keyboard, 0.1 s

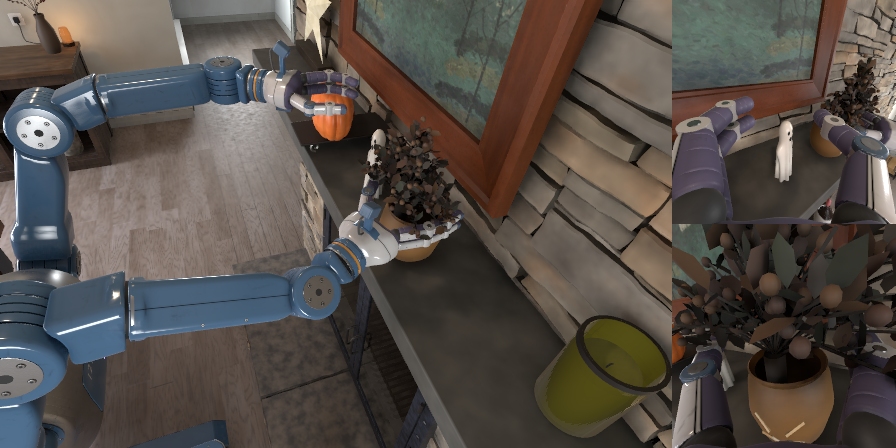R 140 404 490, 69 -14 71, 72 5 -69, 126, tips 0 -75 145, 12 74 146, -12 74 146. L 27 329 676, 96 -2 -26, -26 0 -96, 66, tips 0 42 146, 12 -41 147, -12 -41 147. Camera 1963, 3 69 72, 100 -4 0

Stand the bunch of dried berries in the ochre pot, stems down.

R> a1 f7 s2 k2 j1
